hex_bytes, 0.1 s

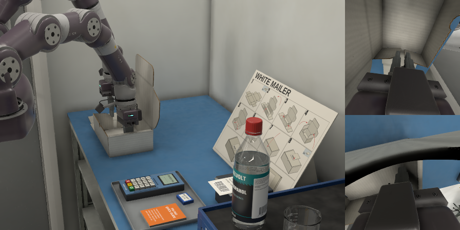R -148 689 1490, 5 99 -14, 35 -15 -92, 0. L -212 641 1661, 1 100 1, -94 1 -35, 14. Base. Camera 1494, 0 37 93, 100 1 0

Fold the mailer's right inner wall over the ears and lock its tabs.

8018217F3800800800FFF800800800800800800CF8800800800
